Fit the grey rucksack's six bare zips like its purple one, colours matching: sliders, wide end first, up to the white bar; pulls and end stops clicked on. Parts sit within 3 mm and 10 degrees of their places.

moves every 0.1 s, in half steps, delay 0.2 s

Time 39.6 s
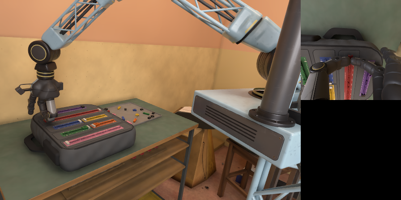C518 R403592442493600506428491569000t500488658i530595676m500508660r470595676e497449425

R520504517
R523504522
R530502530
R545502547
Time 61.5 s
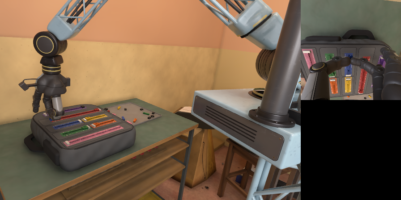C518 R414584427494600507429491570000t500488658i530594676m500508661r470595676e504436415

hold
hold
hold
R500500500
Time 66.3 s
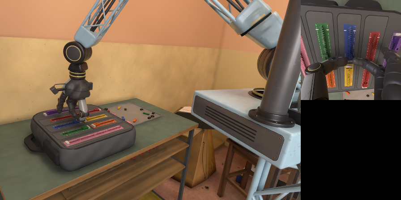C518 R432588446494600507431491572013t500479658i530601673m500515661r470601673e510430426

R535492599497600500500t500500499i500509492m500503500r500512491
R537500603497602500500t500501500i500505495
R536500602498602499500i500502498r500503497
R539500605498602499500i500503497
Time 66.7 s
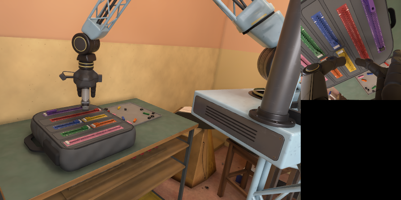C518 R439582465499600508492492599023t500475658i530622660m500522660r470623659e512429427

R537498603499600502500i500503497r500502498
R537500603499600502500i500503497r500504496
R538500602499602502500i500503497
R538504602499602502500i500503497
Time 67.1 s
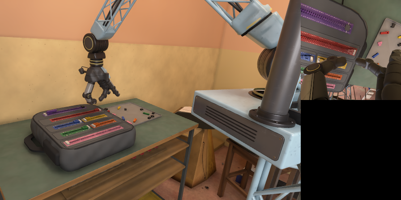C518 R447582487504600505561494579023t500476658i530619662m500522660r470622660e509433431

R538510602499600502500i500503497
R535530597500592503500i500503497
R532554584500582503500i500504496
R523578562502562501500i500505496
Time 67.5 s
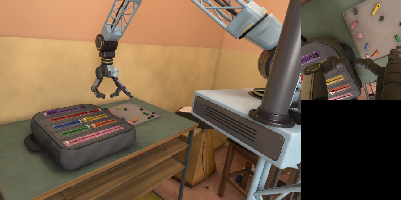C518 R455583508505600500598495518023t500476658i530616664m500522660r470622660e506441438

R514588541502540501500i500506495
R508580519502520501500i500505496
R504560508i500505496
R502530501i500505496
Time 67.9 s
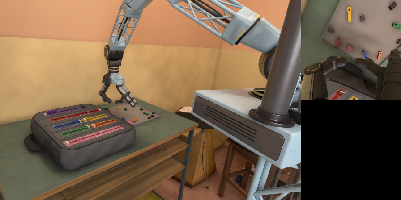C518 R459600519505600499597495477023t500476658i530618663m500522660r470622660e501454446

Ri500505496
R500500497500500500500
hold
R500500500i500502498
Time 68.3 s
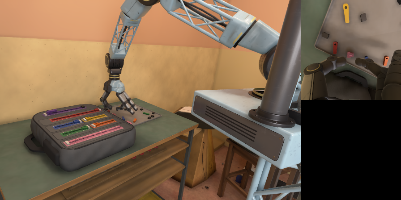C518 R459605520504600499597496476023t500476658i530623658m500522660r470622660e500457447

hold
hold
hold
R500516500
R502532501
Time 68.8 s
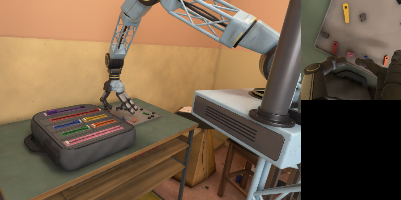C518 R459605520504600499597496476023t500476658i530623659m500522660r470622660e500457447

R502540501
R502530501
R501516498
R500506500
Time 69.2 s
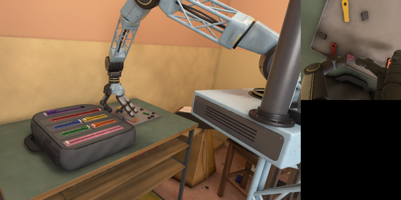C518 R460611520504600499597495476023t500476658i530623659m500522660r470622660e499461448

hold
Rt500502500i500502498m500498500r500503497
R502498501500498500500t500505500m500495500
Rm500495500
Rt500504500m500495500
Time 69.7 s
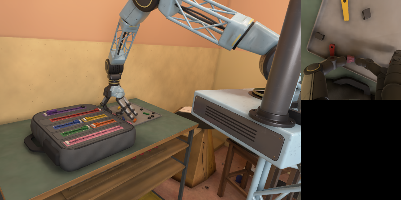C518 R460613520504600499597496476021t500477658i530622659m500521660r470621660e499462449

Rt500503500m500495500
Rt500499499i500502498m500498499
Rt500501499i500499500m500496498r500501499
Ri500498502r500499501
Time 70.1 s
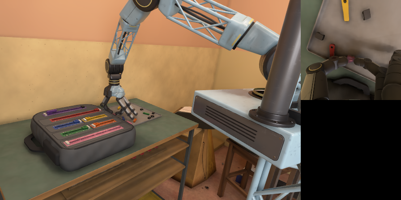C518 R460613520504600499597496477013t500480658i530622659m500517661r470621661e499462449

Ri500498502m500497498r500498502
Ri500499500r500498501
Ri500499500
R500498500i500499501r500499501
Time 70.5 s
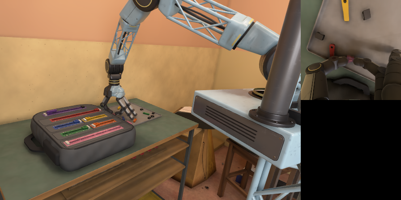C518 R460613520504600499597496477013t500480658i530618663m500516660r470618663e499462449

R500488500i500494504r500495504
R503480502
R512486514i500498501r500499501
R520500523i500499501r500501499
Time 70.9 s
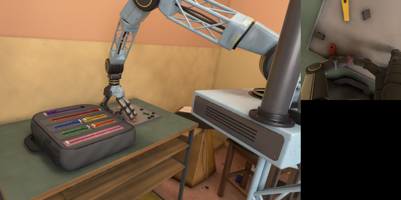C518 R460611520504600499597496477013t500480658i530614666m500516660r470615665e499460448

R516512519
R505516506t500501499m500498499r500501499
R500512500i500499500m500499500r500501500
Rt500499500i500501499m500501500
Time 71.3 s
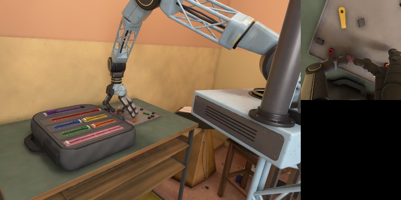C518 R463611523504600499597496477013t500480658i530612667m500516660r470614666e500460451

Rr500499501
Rt500498500m500501500
Rt500497500i500503498m500503500r500502498
Rt500497500i500507495m500504500r500506495
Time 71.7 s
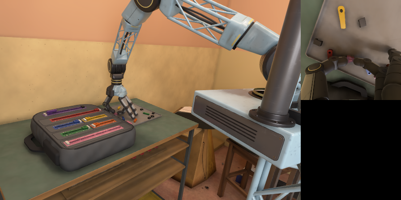C518 R462613523504600499597496477015t500479658i530612667m500517660r470614666e500462451

Ri500509493r500505496
Ri500509493
Ri500506495r500505496
Rr500505496
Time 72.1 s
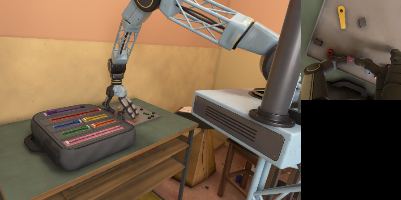C518 R462613523504600499597496477021t500476658i530619662m500521660r470616664e500462451

Ri500502498r500505496
Rr500505495
Ri500501499
hold
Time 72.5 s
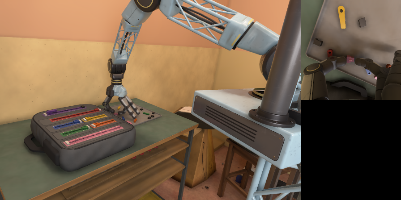C518 R462613523504600499597496477022t500476658i530624657m500521660r470621660e500462451

R500496500
R500480500
R500464500500496500500t500502500m500498500
R500454500500478500500t500505500m500495500
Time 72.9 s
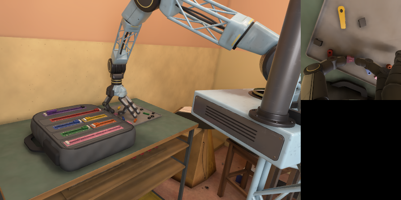C518 R462612523504600499597496477022t500476658i530625657m500521660r470624657e500461451

R501456498500454497500t500502499i500498502m500497498r500498502
R500470500501432496500t500501500i500501500m500499500r500501500
R501490498501418496500t500502500m500499500
R500500500501414496500t500501499i500499501m500497499r500498502
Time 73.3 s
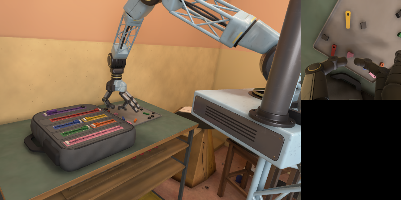C518 R462604523505600500600495493016t500479658i530624657m500518660r470624657e503455450

R500500500502412497500t500501500i500499500m500499500r500499500
R500500500501412498500
R501500498501412498500t500501500i500499501m500498500r500497502
R502500501502416497500t500500501i500504497m500500501r500502499
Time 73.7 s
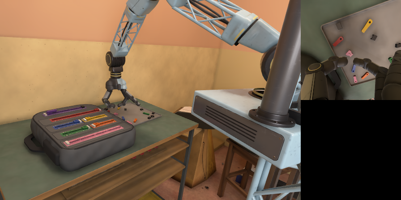C518 R462603523506600505581492558013t500480657i530622659m500516659r470623658e507451454

R501500498504420498500t500502499i500503497m500498499r500499501
R500508500503440500500t500501500i500504496m500501500r500502499
R500516500500462500500i500504496m500501500
R500516500500482500500i500503497
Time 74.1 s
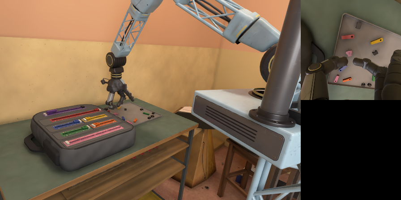C518 R462603523503600509534490593011t500480658i530621660m500515659r470623658e512448459

Ri500503497
hold
R502498501i500503497
hold
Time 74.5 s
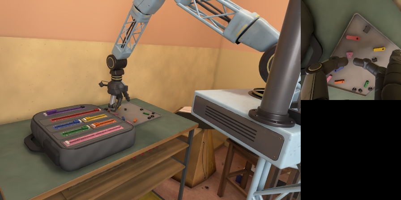C518 R462605523502600510523490597012t500481658i530620662m500516660r470625657e512449460

Ri500503497
Ri500503497
Ri500503497
Ri500503497
Ri500504496
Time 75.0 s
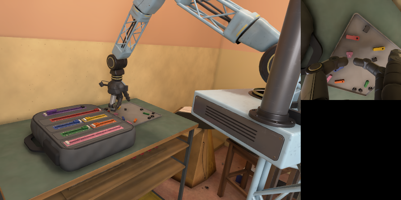C518 R462605523502600509523490597012t500481658i530616665m500516660r470625657e512449460

R500502500t500502500i500509492m500499500
R500512500t500501500i500509492
R498524499t500502499i500506495m500497499r500497503
R500530500500498500500t500502500i500506495m500498500r500499500
R501528498t500501499i500505496m500498499r500499500e498518513
R501516498t500500501i500505496m500500501r500502498
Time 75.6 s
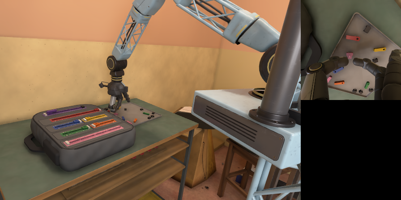C518 R462609523502600509523490597009t500482657i530619662m500515659r470624658e511451461

Rt500501500m500499500r500502499
Rt500502499i500498502m500497499r500497503
R500500500t500503500i500501499m500498500r500500501
Rt500505501m500496501
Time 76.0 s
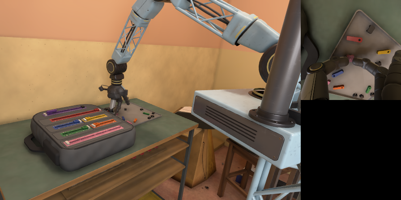C518 R462612523502600510522490597008t500483658i530624658m500514660r470625657e511453462

Rt500504501r500502498
Rt500504500m500496500
Rt500500499m500499500
R500504500t500502498i500500499m500496498r500500499
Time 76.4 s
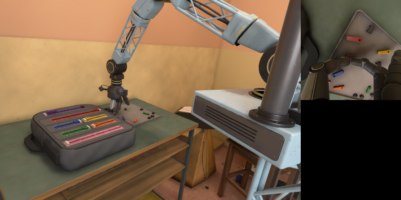C518 R462612523502600510522490597000t500487658i530623659m500510660r470624658e511453462

R500508500i500497503r500497502
Rt500502499i500495504r500496503
Ri500496503r500497502
Ri500496503
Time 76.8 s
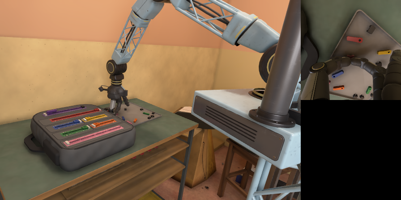C518 R462612523502600510522490597000t500488657i530620661m500509660r470618663e511453462

Ri500495504r500502499
R502502501t500502499i500495504m500495497
R502492501t500504499m500492496r500502498
R500478500t500505498m500491495r500498501
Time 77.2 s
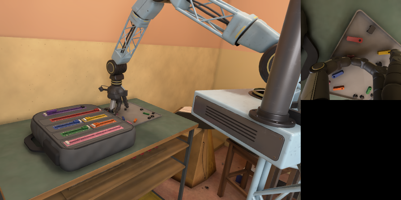C518 R462612523502600509522490597000t500488657i530614666m500509660r470612668e511453463

R501454498i500498502r500495503
R502434494500498500500t500506497i500497502m500491495r500492505
R507412480500492500500r500492505
R511400463498486499500r500492505
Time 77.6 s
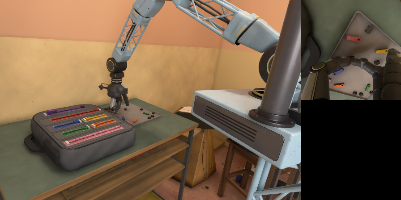C518 R462606523502600510522490597000t500488658i530610669m500508660r470610669e514447460

R515406436498476499500r500494503
R522426414500468497500
R528454396501462498500
R530474387500458500500i500502499r500497501
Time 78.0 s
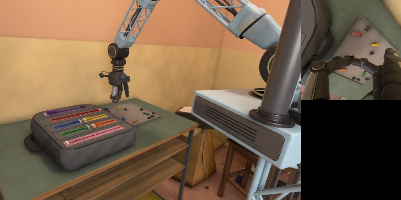C518 R464587513500600510509490599000t500488658i530606671m500509660r470600674e522430451

R532490384498456499500r500496502
R531496383498456499500
R529500382498456499500
R531500383498456499500
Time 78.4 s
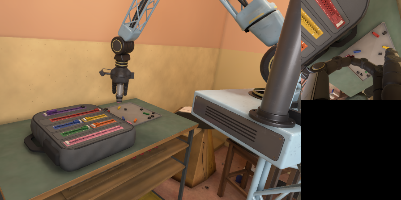C518 R471582490497599510479490597000t500488658i530608671m500509660r470597675e529418441

R531500383500456497500
R531500383500456497500
R530502384498456499500
R528506396498460499500
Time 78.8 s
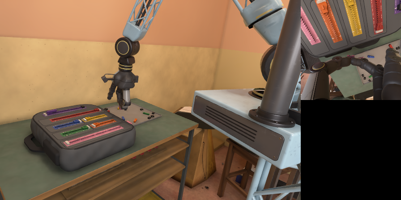C518 R477582466495599509449490586000t500488658i530608670m500509660r470596676e533412432

R521518426498472499500
R511528458498484499500
R504522485
hold
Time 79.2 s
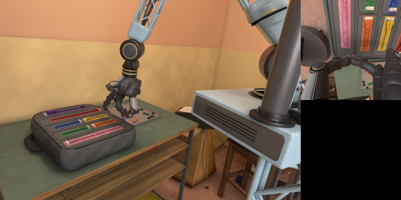C518 R481584447493599508430490571000t500488658i530608670m500509660r470596676e532410426

hold
hold
hold
R502500501
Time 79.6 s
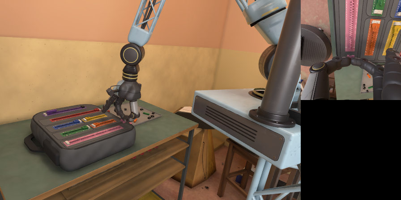C518 R482586446493600507429491570000t500488658i530608670m500509660r470596676e531411426

hold
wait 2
R500514500500498500500
R500528500500496500500
R500532500500496500500
